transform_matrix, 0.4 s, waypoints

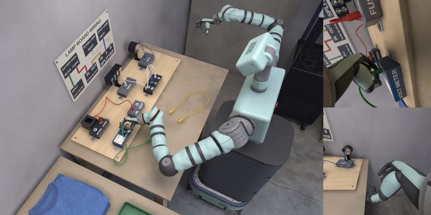R 468 -402 1084, 23 52 -82, 91 -41 0, 24, tips 13 14 90, 14 64 91, 5 37 62. L 584 341 936, 26 83 -50, -96 28 -3, 0, tips 10 -32 88, 15 -50 92, 6 -38 52. Base. Camera 93 855 2120, 26 -51 -82, -89 -45 0
right matrix: 0.335 0.913 0.233 0.468 0.751 -0.408 0.519 -0.402 0.569 0.001 -0.822 1.084; gripper: 0.024; thumb: 0.013 0.014 0.090; index: 0.014 0.064 0.091; middle: 0.005 0.037 0.062
left matrix: -0.117 -0.960 0.255 0.584 -0.488 0.279 0.827 0.341 -0.865 -0.028 -0.501 0.936; gripper: 0.000; thumb: 0.010 -0.032 0.088; index: 0.015 -0.050 0.092; middle: 0.006 -0.038 0.052
base: 0.000 0.000 0.000

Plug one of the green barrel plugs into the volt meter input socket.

right matrix: 0.336 0.913 0.232 0.471 0.752 -0.408 0.518 -0.401 0.568 0.001 -0.823 1.083; gripper: 0.023; index: 0.014 0.065 0.091
left matrix: -0.133 -0.959 0.250 0.586 -0.487 0.283 0.826 0.341 -0.863 -0.012 -0.505 0.937; thumb: 0.020 -0.057 0.068; index: 0.023 -0.021 0.065; middle: 0.006 -0.038 0.053
